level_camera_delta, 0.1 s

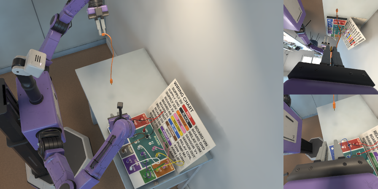R -54 1203 626, -22 71 67, 95 -1 32, 22. L -132 966 959, 23 71 -67, 95 0 32, 10. Base. Camera 1454, 5 84 53, 100 -6 0

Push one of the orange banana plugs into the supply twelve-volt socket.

L489510498500500500490 B500500500
